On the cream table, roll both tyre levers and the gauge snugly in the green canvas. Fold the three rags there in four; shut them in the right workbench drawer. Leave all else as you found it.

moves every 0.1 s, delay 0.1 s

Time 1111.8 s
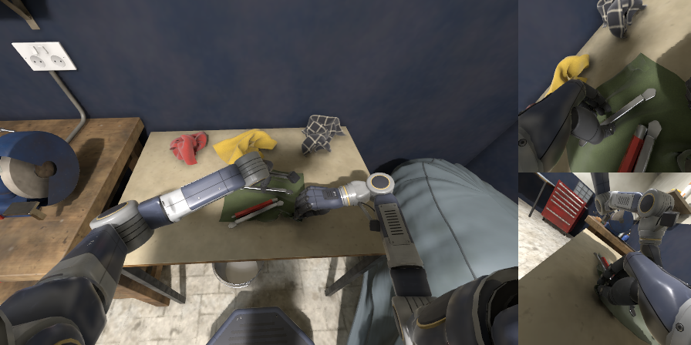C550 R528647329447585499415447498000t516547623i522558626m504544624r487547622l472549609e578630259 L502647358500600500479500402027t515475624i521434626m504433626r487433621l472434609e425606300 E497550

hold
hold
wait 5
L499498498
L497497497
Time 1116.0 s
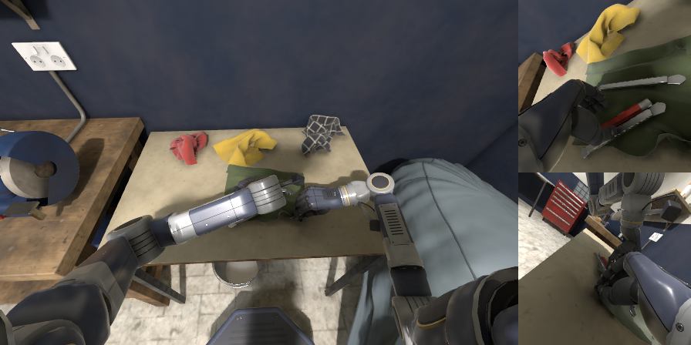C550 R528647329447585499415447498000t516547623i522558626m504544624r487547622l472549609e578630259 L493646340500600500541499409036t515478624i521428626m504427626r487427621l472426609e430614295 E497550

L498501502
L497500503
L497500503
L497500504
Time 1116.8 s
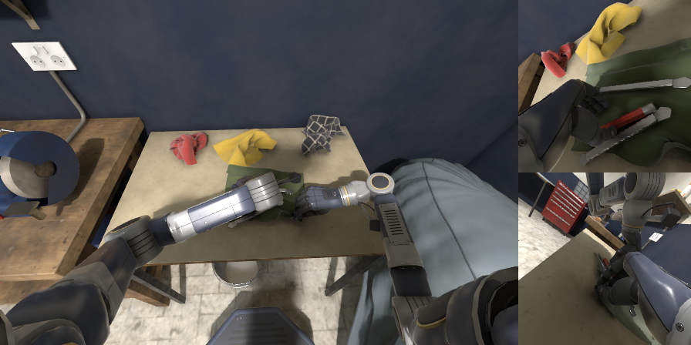C550 R528647329447585499415447498000t516547623i522558626m504544624r487547622l472549609e578630259 L491647343500600499541499409037t515479624i521428626m504427626r487427621l472426609e429613295 E497550

L499504500
L499504500
L499503499
L499503499
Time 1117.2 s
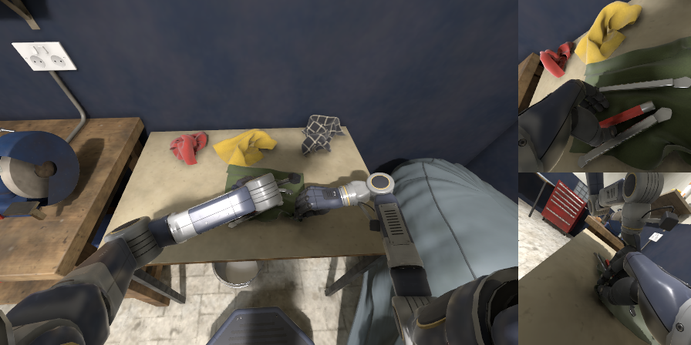C550 R528647329447585499415447498000t516547623i522558626m504544624r487547622l472549609e578630259 L491649343500600499541499409036t515479624i521428626m504427626r487427621l472426609e429614294 E497550

hold
hold
hold
hold
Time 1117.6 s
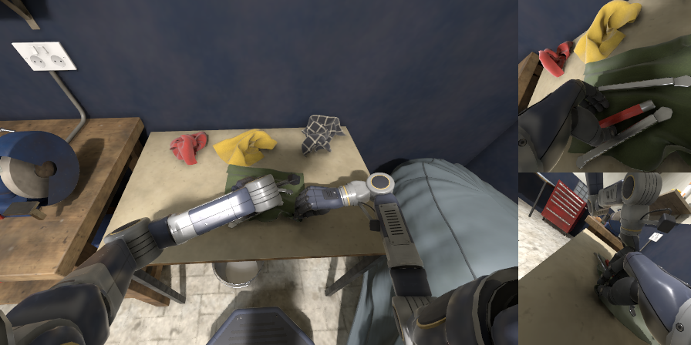C550 R528647329447585499415447498000t516547623i522558626m504544624r487547622l472549609e578630259 L491649343500600500541499409036t515479624i521428626m504428626r487427621l472426609e429614294 E497550

Lt500494500i500506500m500506500r500504500l500504500
hold
Lt500494500i500506500m500506500r500504500l500505500
Lt500495500i500506500m500506500r500504500l500505500
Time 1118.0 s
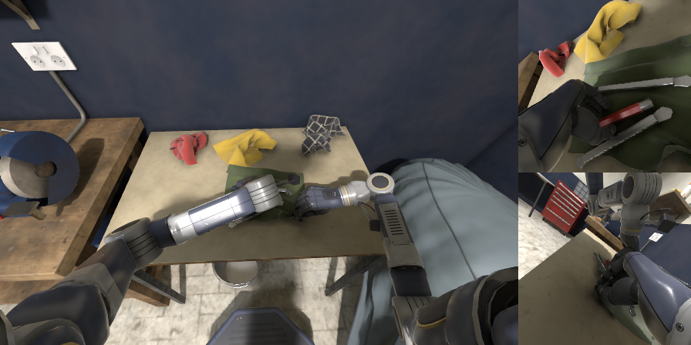C550 R528647329447585499415447498000t516547623i522558626m504544624r487547622l472549609e578630259 L491649343500600500541499409027t515474624i521433626m504432626r487431621l472429609e429614294 E497550

Lt500496500i500506500m500506500r500504500l500505500
Lt500496500i500506500m500506500r500504500l500506500
Lt500496500i500507500m500506500r500504500l500506500
Lt500501500i500507500m500501499r500504500l500506500
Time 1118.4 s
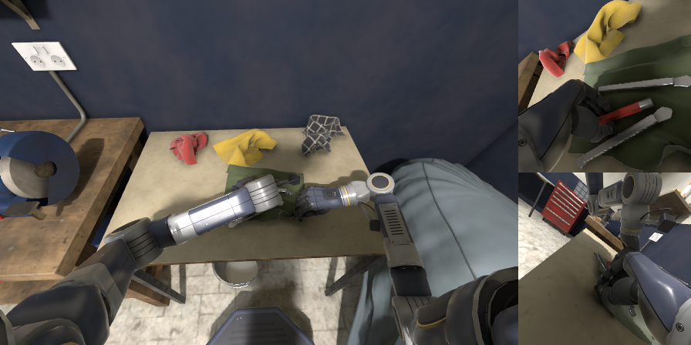C550 R528647329447585499415447498000t516547623i522558626m504544624r487547622l472549609e578630259 L491649343500600500541500409016t515470625i521441626m504439626r487436621l472437609e429614294 E497550

Li500507500r500504500l500506500
Lt500493498i500504498m500504498r500511500l501508500
Lt501486497i500506497m500505499
Lt502481495i499507496m500506499r501503499
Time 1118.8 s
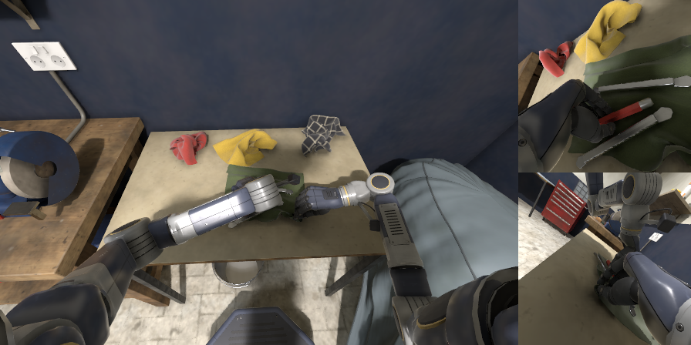C550 R528647329447585499415447498000t516547623i522558626m504544624r487547622l472549609e578630259 L491649343500600500541499409014t515472625i521444626m504441625r487442622l472444610e429614294 E497550

Lt501482495r501504499
hold
Lr500502499
Lr500503499
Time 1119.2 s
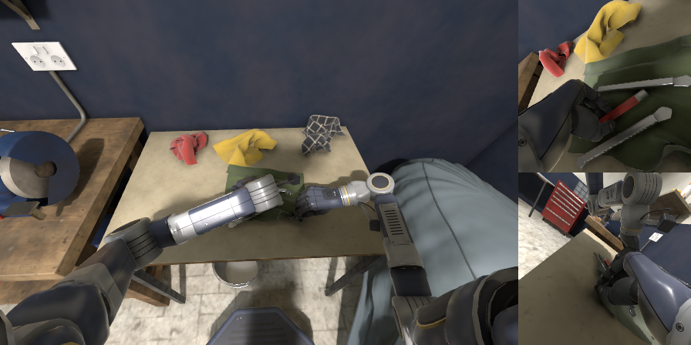C550 R528647329447585499415447498000t516547623i522558626m504544624r487547622l472549609e578630259 L491649343500600500541499409012t517469625i520442626m504442625r487445622l473446610e429614294 E497550

hold
hold
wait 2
L500498499
L500496499
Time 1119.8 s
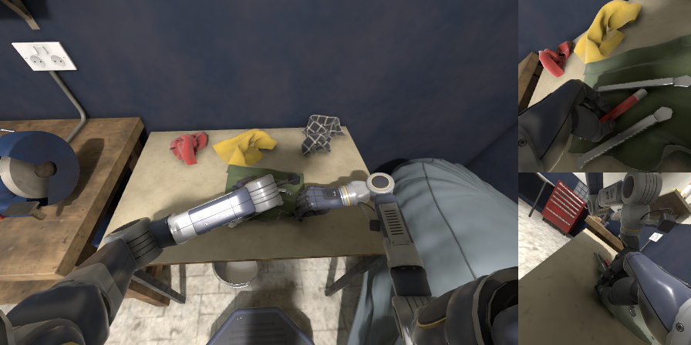C550 R528647329447585499415447498000t516547623i522558626m504544624r487547622l472549609e578630259 L491649343500600499541499409012t517469625i520442626m504443625r487445622l473446610e429614294 E497550

L499494499
L499494499
L499494499
L500494500501501500500
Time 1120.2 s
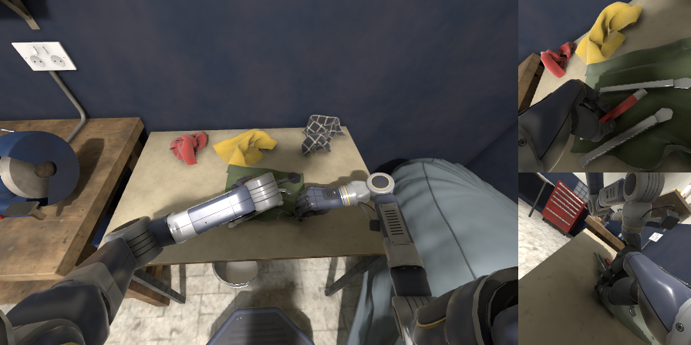C550 R528647329447585499415447498000t516547623i522558626m504544624r487547622l472549609e578630259 L491647343500600500541500409012t517469625i520442626m504442625r487445622l473446610e429614295 E497550

L503496501503506500500
L506498503506511501500e492497501
L507499503507513501500e491497500
L508499503507514500500e490498498
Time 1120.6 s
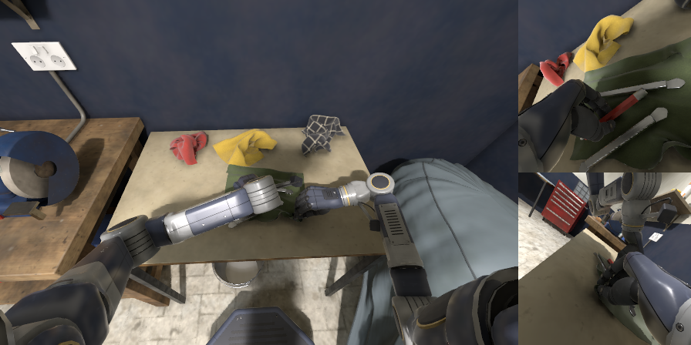C550 R528647329447585499415447498000t516547623i522558626m504544624r487547622l472549609e578630259 L494646345500600507528507404012t517469625i520442626m504443625r487445622l473446610e427613295 E497550

L508499503507514500500t498484495
L507499504508514501500
L507499503507514501500
L507499503507513500500
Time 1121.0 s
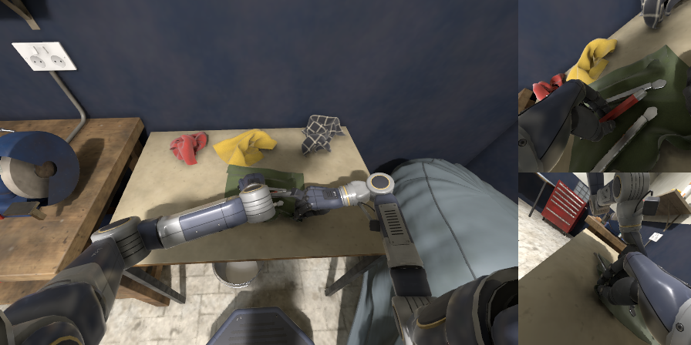C550 R528647329447585499415447498000t516547623i522558626m504544624r487547622l472549609e578630259 L498646347501598518505518402012t516469625i520442626m504442625r487445622l473446610e422612294 E497550

L507499504507513500500
L507500503507514500500e488496499
L507499504508514501500e487494500
L506499503507513501500
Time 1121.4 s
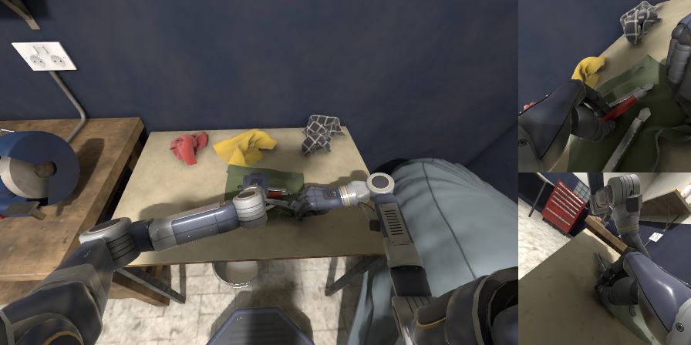C550 R528647329447585499415447498000t516547623i522558626m504544624r487547622l472549609e578630259 L501646350505596527487528405012t516469625i520442626m504442625r487445622l473446610e417611293 E497550

L504499501504508500500
hold
hold
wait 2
L499499500
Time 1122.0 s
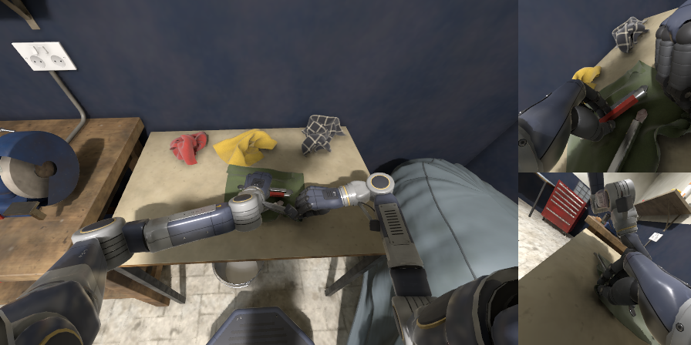C550 R528647329447585499415447498000t516547623i522558626m504544624r487547622l472549609e578630259 L502646350507595530480531407012t516469625i520442626m504442625r487445622l473446610e416610293 E497550

hold
L500499500
L500499500
hold
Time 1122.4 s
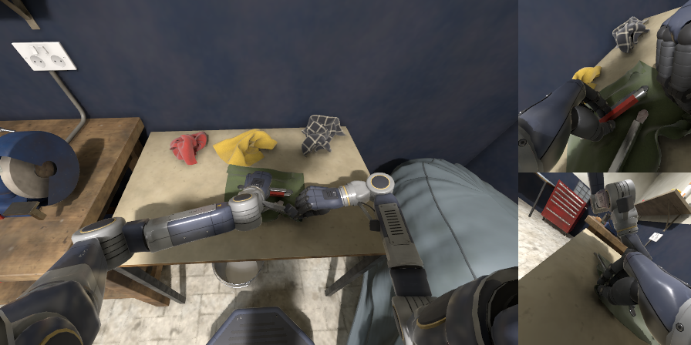C550 R528647329447585499415447498000t516547623i522558626m504544624r487547622l472549609e578630259 L502646351507595530480531407012t516469625i520442626m504442625r487445622l473446610e416610293 E497550

hold
L500501500500501500500t498485495r501504498
L500502502500503500500
L499502503500503500500
L499501503501502500500i500510497r500502499
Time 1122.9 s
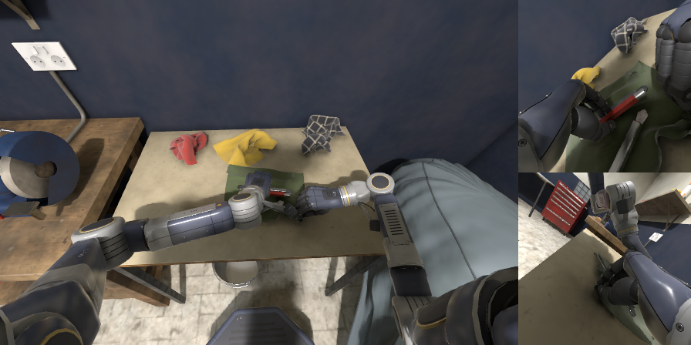C550 R528647329447585499415447498000t516547623i522558626m504544624r487547622l472549609e578630259 L502647352507595530478531408012t516469624i520442626m504443625r487445622l473446610e415610293 E497550

L500501501
L500501500500501500500
L500501500
L499501500
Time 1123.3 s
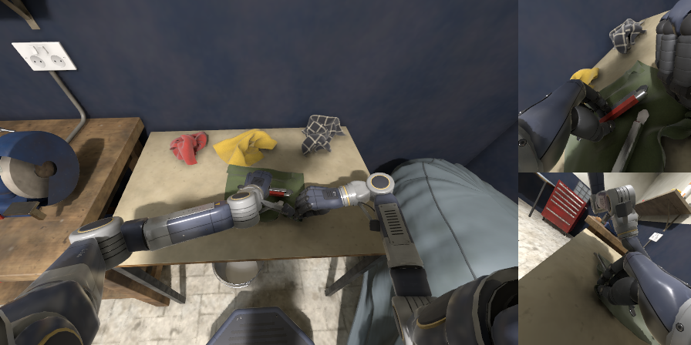C550 R528647329447585499415447498000t516547623i522558626m504544624r487547622l472549609e578630259 L502647353508595530476531408012t516469624i521442626m504443625r487445622l473446610e415610293 E497550

hold
hold
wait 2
Lt499488497i500507498m500502499
Lt499496499i500502499m500501499r500501500
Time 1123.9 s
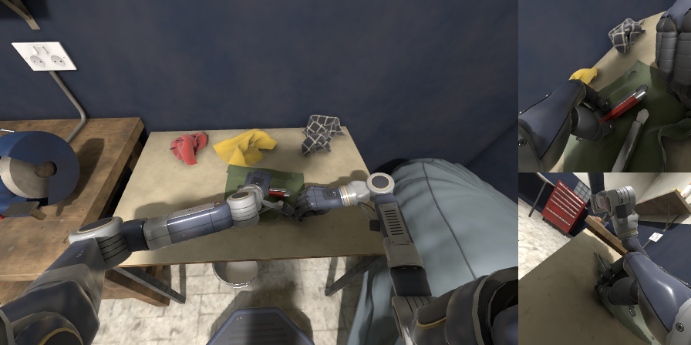C550 R528647329447585499415447498000t516547623i522558626m504544624r487547622l472549609e578630259 L502648353508595530476531408012t516469624i521442626m504442625r487445622l473446610e415610293 E497550

Lt500501500i500499500m500499500r500499500l500499500
Lt500502500i500498500m500498500r500498500l500497500
Lt500503500i500497500m500496500r500496500l500496500
Lt500504500i500496500m500495501r500495500l500495500
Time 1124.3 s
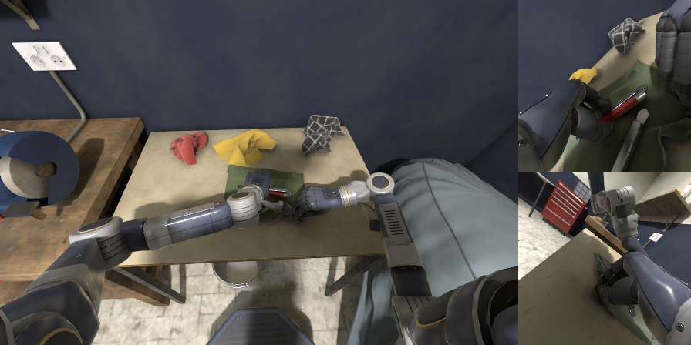C550 R528647329447585499415447498000t516547623i522558626m504544624r487547622l472549609e578630259 L502648353508595530476531408017t516472625i521440626m504440625r487443622l473444609e415610293 E497550

Li500492499m500493500r500491500l500491500
Lt499501500i500494499r500492500
Lt499499500l500493500
Li500499500l500494500
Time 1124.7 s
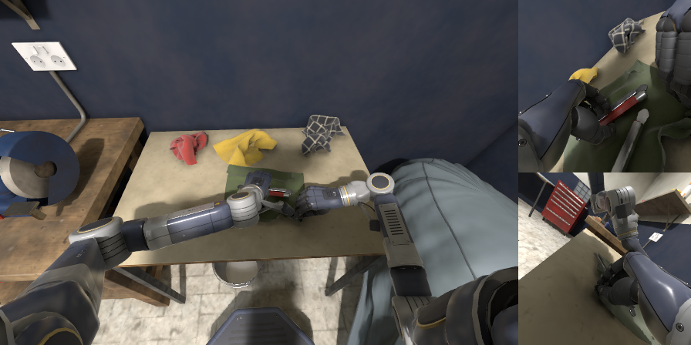C550 R528647329447585499415447498000t516547623i522558626m504544624r487547622l472549609e578630259 L502648353508595530476531408026t516474625i521433625m504434625r487433622l473435609e415610293 E497550

hold
hold
hold
hold
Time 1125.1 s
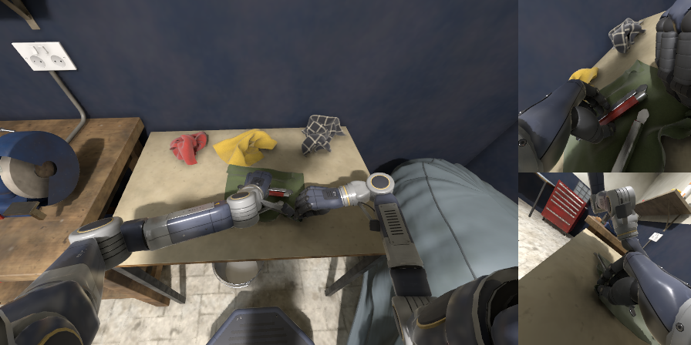C550 R528647329447585499415447498000t516547623i522558626m504544624r487547622l472549609e578630259 L502648353508595530476531408026t515474625i521433625m504433625r487433622l473431609e415610293 E497550

L500498499
L499493499497497501500
L499487498494495501500
L500485496493494501500
L499486496494494501500
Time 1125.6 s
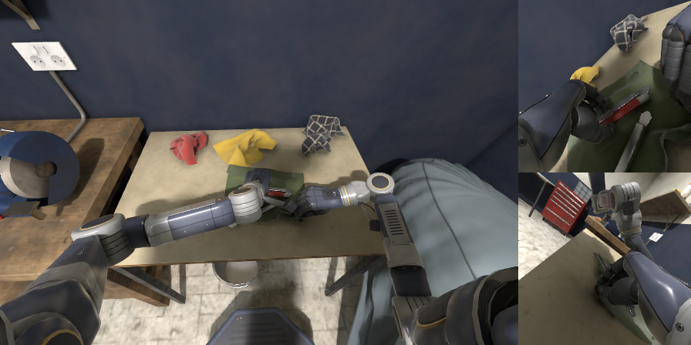C550 R528647329447585499415447498000t516547623i522558626m504544624r487547622l472549609e578630259 L502643352505597524482524405026t515474625i521433625m504433625r487433622l473431609e418608296 E497550

L500492497496496501500
L500497499
hold
L499499499
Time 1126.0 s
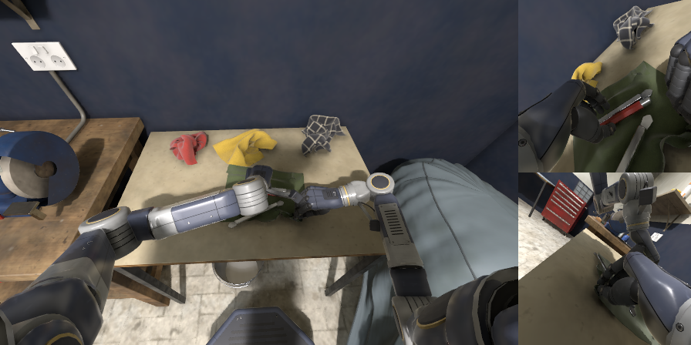C550 R528647329447585499415447498000t516547623i522558626m504544624r487547622l472549609e578630259 L502641351503598520485520403026t515474625i521433625m504433625r487433622l473431609e419607297 E497550

L499499498m500499500r501499500l500499500e499497502
L497500494499495500500e502499502
L495501489497490499500
L495501486495489499500
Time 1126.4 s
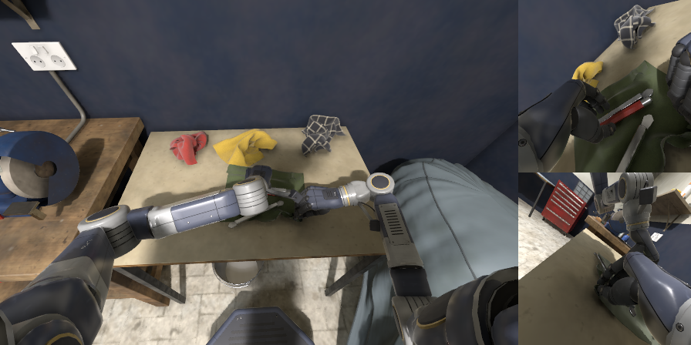C550 R528647329447585499415447498000t516547623i522558626m504544624r487547622l472549609e578630259 L501642349502598518492518402026t515474625i521433625m504433625r488432622l473430609e420607297 E497550

L495500486495489500500
L495501486495488500500
L495501487496488500500
L495501487496488500500
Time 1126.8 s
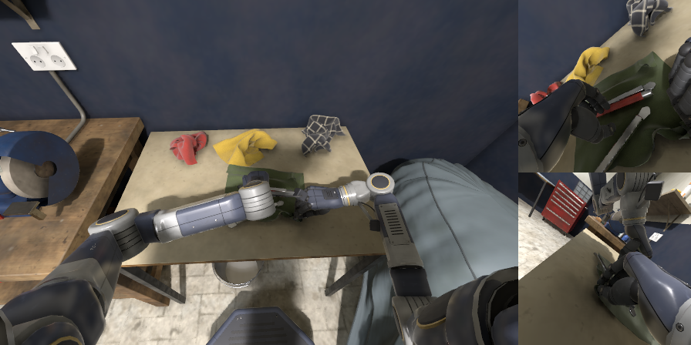C550 R528647329447585499415447498000t516547623i522558626m504544624r487547622l472549609e578630259 L499642344501599512507512401026t515474625i521433625m504432625r488432622l473430609e425610297 E497550

L495500487495488499500
L495501486495488499500
L495501486496489500500e508502501
L494501487496489500500e508501501
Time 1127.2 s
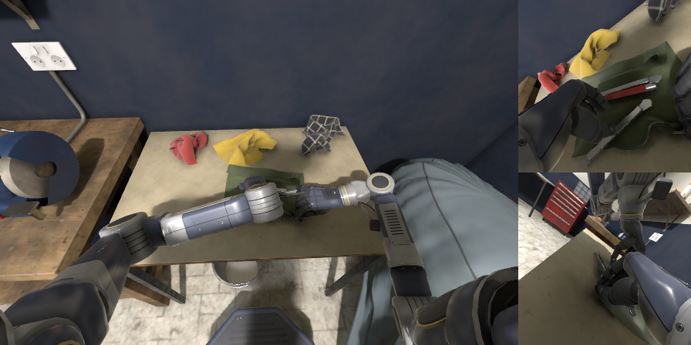C550 R528647329447585499415447498000t516547623i522558626m504544624r487547622l472549609e578630259 L496643337500600505527505404026t515474625i521433625m504432625r488432622l473430609e428612296 E497550

L495500488496489500500
L497500492497493500500
hold
L499500499
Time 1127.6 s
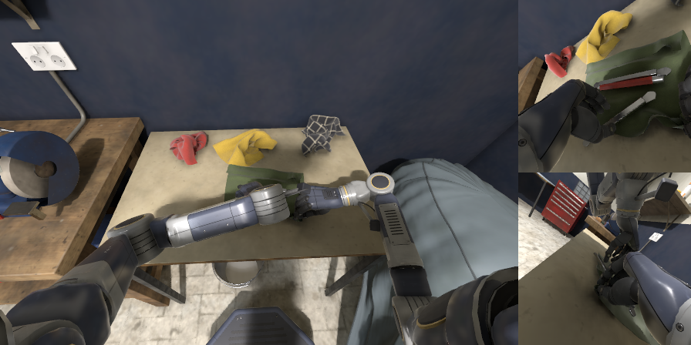C550 R528647329447585499415447498000t516547623i522558626m504544624r487547622l472549609e578630259 L495643334500600500537500407026t515474625i521433625m504432625r488432622l473430609e431613296 E497550

hold
L499500499
L499503499
L499505499
L499506500
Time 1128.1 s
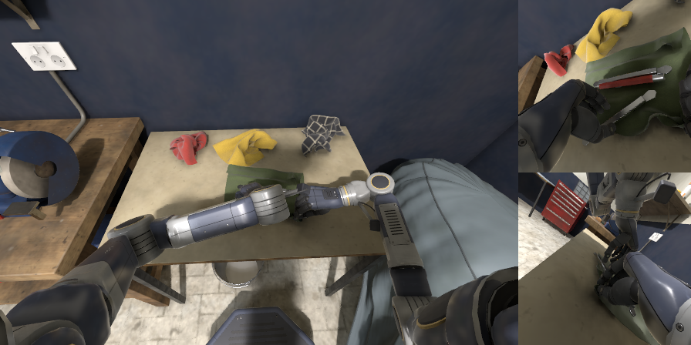C550 R528647329447585499415447498000t516547623i522558626m504544624r487547622l472549609e578630259 L495644334500600500537500407026t515474625i521433625m504432625r488432622l473430609e430613295 E497550

L499507500
L500507499
L500507499
L500507499
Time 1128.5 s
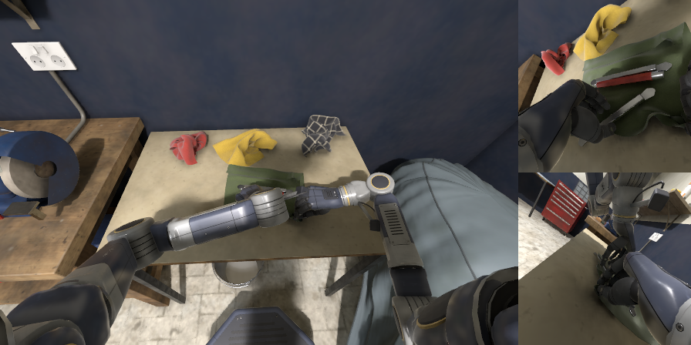C550 R528647329447585499415447498000t516547623i522558626m504544624r487547622l472549609e578630259 L495648334500600500537500407026t515474625i521433625m504432625r488432622l473430609e430614294 E497550

L499506499
L499503499
L499501499499500499500
hold
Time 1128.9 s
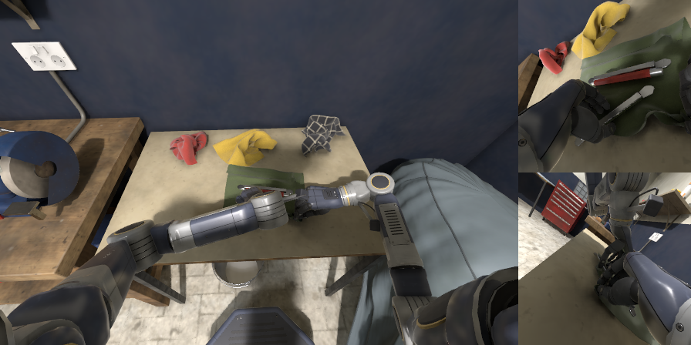C550 R528647329447585499415447498000t516547623i522558626m504544624r487547622l472549609e578630259 L495649334500600499537499407026t515473625i521433625m504432625r488432622l473430609e430615293 E497550

L499500499500500500500
hold
L500500499
Lt500495499i500504500m500504500r500505500l500504500
Lt500494500i500505500m500505500l500505500
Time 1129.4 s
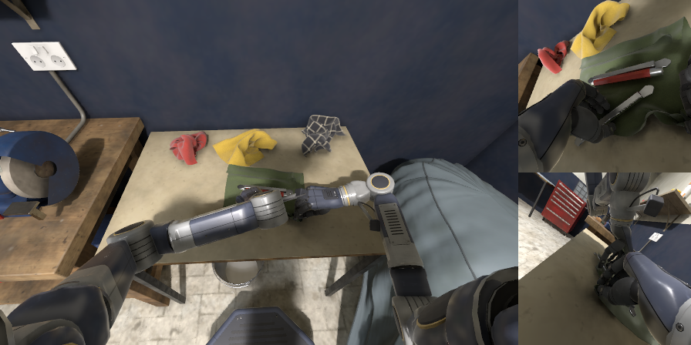C550 R528647329447585499415447498000t516547623i522558626m504544624r487547622l472549609e578630259 L495649334500600500537500407025t515473625i521433625m504433625r488433622l473431610e430615293 E497550

Li500505500m500505500r500506500l500505500
Lt500496500i500505500m500505500r500506500l500506500
Lt500500499i500506500m500505500r500506500l500506500
Li500506500m500505500r500506500l500506500
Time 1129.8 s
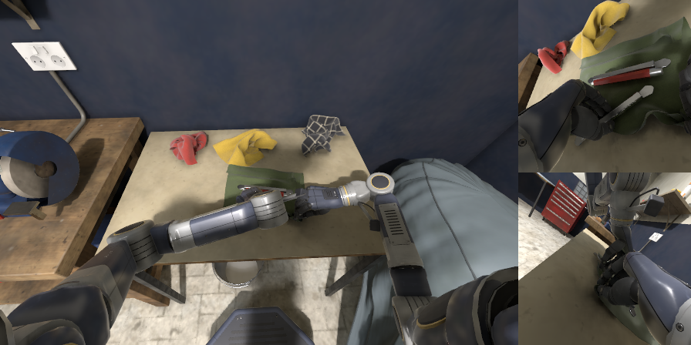C550 R528647329447585499415447498000t516547623i522558626m504544624r487547622l472549609e578630259 L495649334500600500537500407014t515469624i521440626m504441625r488442622l472439610e430615294 E497550

Lt500501500i500506500m500505500r500506500l500506500
Li500501499m500505500r500506500l500506500
Lt500501500m500505500r500506499l500506500
Lt500498500i500503500m500501500r500502499
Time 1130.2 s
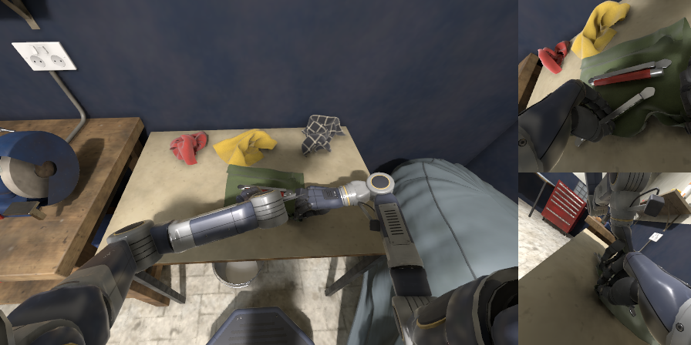C550 R528647329447585499415447498000t516547623i522558626m504544624r487547622l472549609e578630259 L495649334500600500537500407013t515472625i521442625m504446626r488448622l472446610e430615293 E497550

Lt500492498i500506499m500501499r500502499
Lt501486497i500509498m500502499r500502499
Lt501483495i499510496m500504498l500502500
hold
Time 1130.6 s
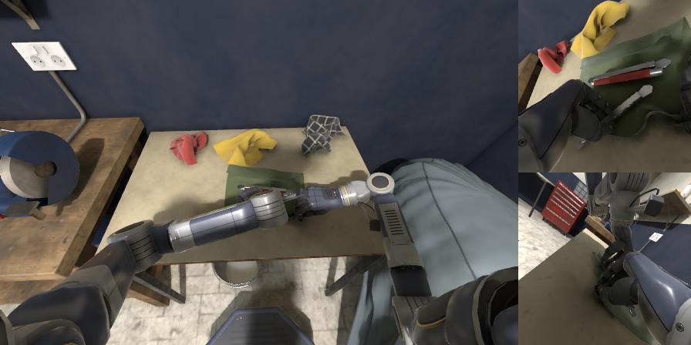C550 R528647329447585499415447498000t516547623i522558626m504544624r487547622l472549609e578630259 L495649334500600500537500407010t515469624i521444626m504446625r487448622l472449610e430615293 E497550

Lt501483495i499510497
hold
Lm501504498
Li499511496m501505498
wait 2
L499498499
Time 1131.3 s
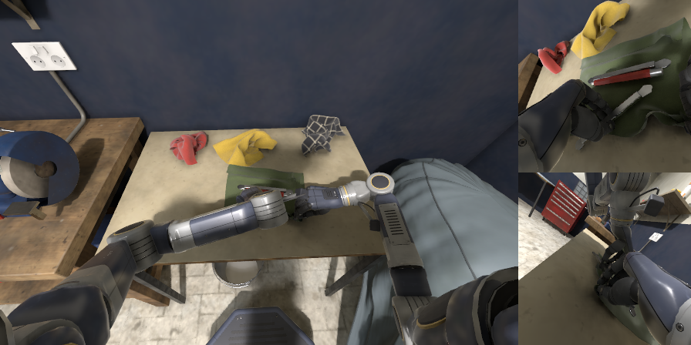C550 R528647329447585499415447498000t516547623i522558626m504544624r487547622l472549609e578630259 L495649334500600500537500407009t515469625i521444626m504446625r487448622l472450610e430615294 E497550

L499495499
L500492500
L500492500501501500500
L502494503503506500500
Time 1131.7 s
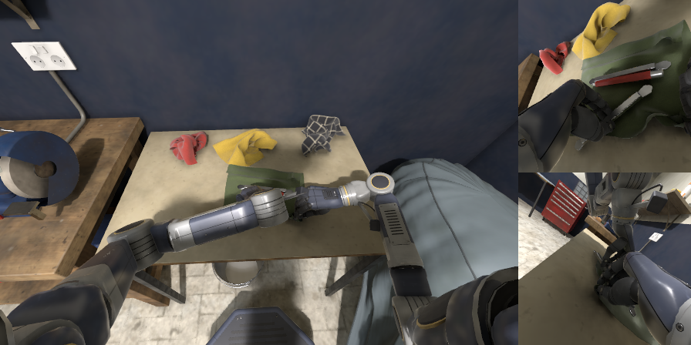C550 R528647329447585499415447498000t516547623i522558626m504544624r487547622l472549609e578630259 L495647334500600500536500407009t515469625i521444626m504446625r487448622l472450610e430614294 E497550

L503496506504511500500e491494503
L504498507505513500500e488494502
L504499507506513500500e488495500
L504498507506513500500
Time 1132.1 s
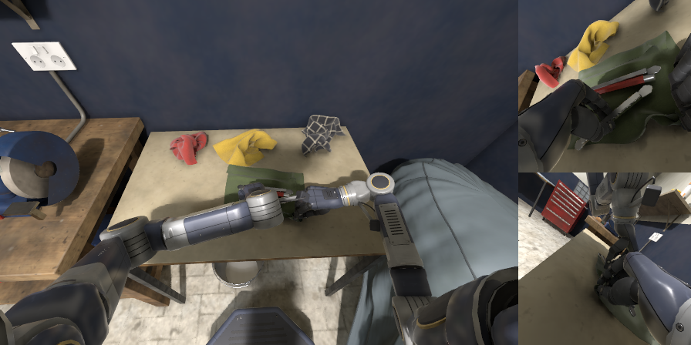C550 R528647329447585499415447498000t516547623i522558626m504544624r487547622l472549609e578630259 L497647337500600507519507402009t515469625i521444626m504446625r487448622l472450610e426613295 E497550

L504498507506514500500
L504499507506514500500
L504499507505513500500
L504498507505513500500
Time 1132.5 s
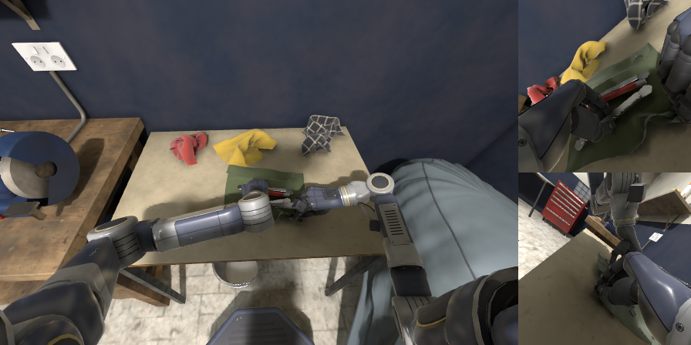C550 R528647329447585499415447498000t516547623i522558626m504544624r487547622l472549609e578630259 L500647342502599516496516401009t515469625i521444626m504446625r487448622l472450610e421611294 E497550

L504498507506514500500
L503499507506514500500e486492501
L503499507505512500500
L502499504503508500500
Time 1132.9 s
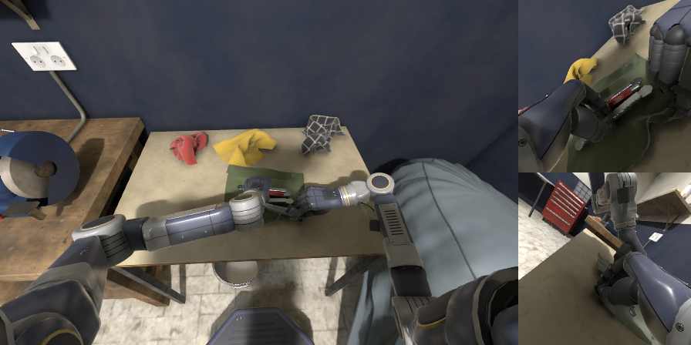C550 R528647329447585499415447498000t516547623i522558626m504544624r487547622l472549609e578630259 L501646345505597522479523405009t515469625i521444626m504446625r487448622l472450610e415608294 E497550

hold
hold
hold
L500499500502501499500
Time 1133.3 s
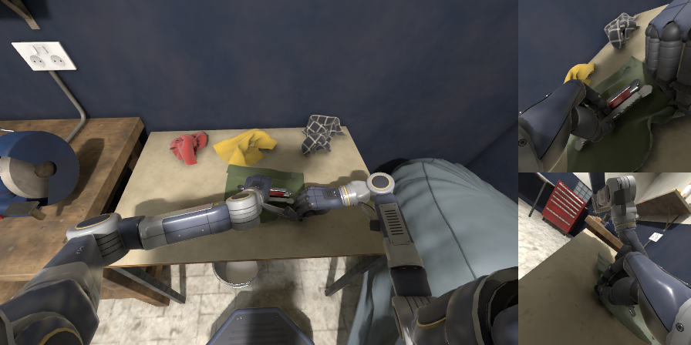C550 R528647329447585499415447498000t516547623i522558626m504544624r487547622l472549609e578630259 L502646346506597524476524406009t515469625i521444626m504446625r487448622l472450610e414608294 E497550

L501500501503502499500
L501501501504503499500
L501501501504503499500
L500501500
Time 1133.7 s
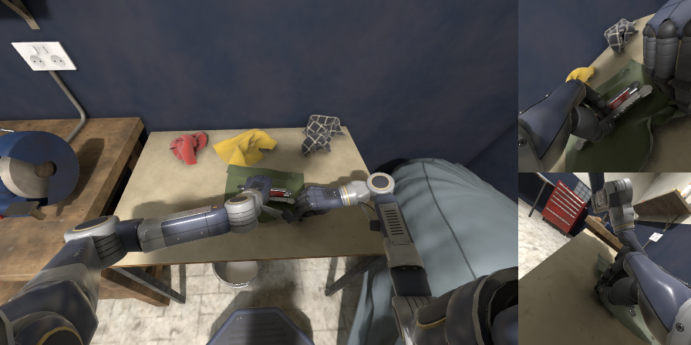C550 R528647329447585499415447498000t516547623i522558626m504544624r487547622l472549609e578630259 L502647347508596528473529408009t515469625i521444626m504446625r487448622l472450610e413609292 E497550

hold
L499500499
L499500499
hold
